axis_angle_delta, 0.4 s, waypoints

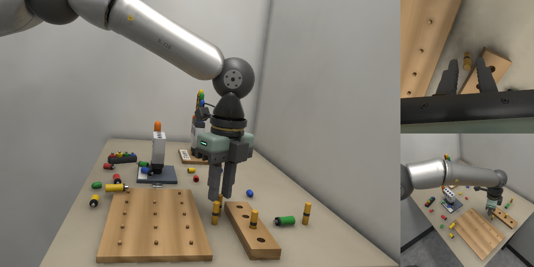R 723 -136 49, 0 0 -100, 86 52 0, 25. Base. Camera 577 -678 281, 17 96 -20, 98 -15 10

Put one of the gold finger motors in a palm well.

position: 0.0 0.0 0.0; rotation: -0.67 0.21 -0.71 0.7; gripper: 0.0
base: 0.0 0.0 0.0
